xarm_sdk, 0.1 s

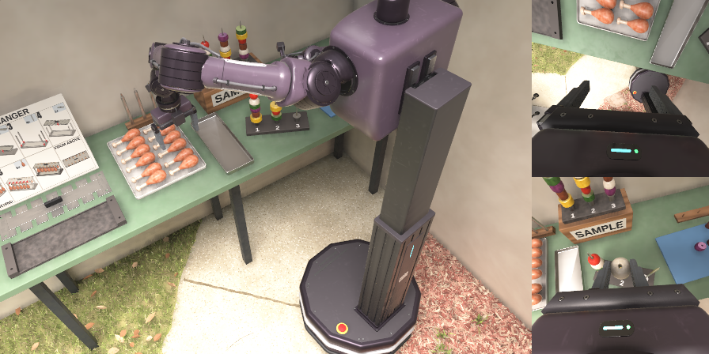R 511 -3 239, 67 -22 -71, -31 -95 0, 34. L 452 430 293, 0 0 -100, 0 -100 0, 110. Base. Camera -533 803 1245, 54 -37 -76, -63 -77 -7
right.set_servo_cartesian([511.2, -3.4, 238.6, -179.7, -44.8, -18.4])
right.set_gripper_position(264)
left.set_servo_cartesian([452.0, 430.1, 293.0, 179.9, 0.1, 0.0])
left.set_gripper_position(850)
base.move(0.0, 0.0, 0.0)

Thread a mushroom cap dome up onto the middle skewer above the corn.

right.set_servo_cartesian([515.6, -4.7, 236.9, -179.7, -44.9, -18.4])
right.set_gripper_position(221)
left.set_servo_cartesian([451.9, 430.4, 292.8, 179.9, 0.1, 0.0])
